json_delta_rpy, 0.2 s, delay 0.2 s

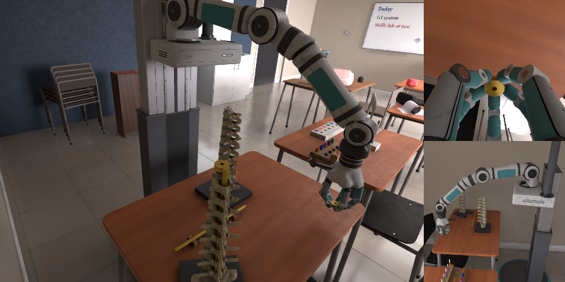R 720 174 65, 0 0 -100, 50 87 0, 23, tips 0 -19 146, 18 -6 146, 11 16 146, -11 15 146, -18 -6 145. Base. Camera 985 -530 574, -72 54 -44, 58 81 5

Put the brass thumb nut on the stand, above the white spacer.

{"arm": {"position": {"x": -12.5, "y": -9.3, "z": 22.8}, "rotation": {"roll": -0.1, "pitch": 0.1, "yaw": 5.4}, "grip": 0.05}}
